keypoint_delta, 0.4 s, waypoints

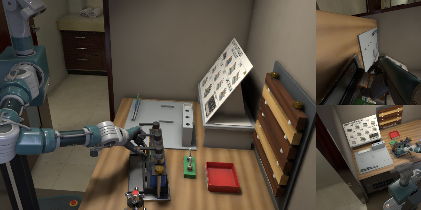R -38 689 910, 71 70 6, -7 -1 100, 30, tips 15 15 124, 15 77 126, 6 44 66, -10 42 59, -22 40 54. Base. Camera 750, 1 47 88, 100 -2 0

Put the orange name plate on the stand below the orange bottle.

R500500500500500494500499506t500497500i500505500m500500501r500500500l500500501 B500500500
